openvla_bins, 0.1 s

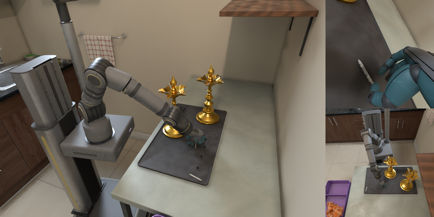R 150 166 918, 6 84 54, 99 -13 10, 8, tips 14 24 90, 15 54 92, 6 36 62. Base. Camera 660, -6 -84 -54

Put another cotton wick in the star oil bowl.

128 129 128 128 128 128 28 128 128 128 128 128 128 128 128 128 128 128 128
